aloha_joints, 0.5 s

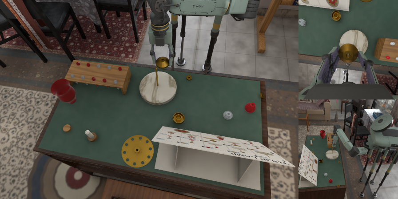R joints -55 115 65 103 70 104 108, 682 -7 242, 16 8 -98, 29 -96 -3, 56. Torso joints 607. Base. Camera 1199 203 920, -41 -25 -88, -37 93 -9
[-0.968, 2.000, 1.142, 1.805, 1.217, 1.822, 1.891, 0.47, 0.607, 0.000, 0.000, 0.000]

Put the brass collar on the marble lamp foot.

[-0.900, 1.983, 1.177, 1.800, 1.241, 1.792, 1.917, 0.40, 0.607, 0.000, 0.000, 0.000]
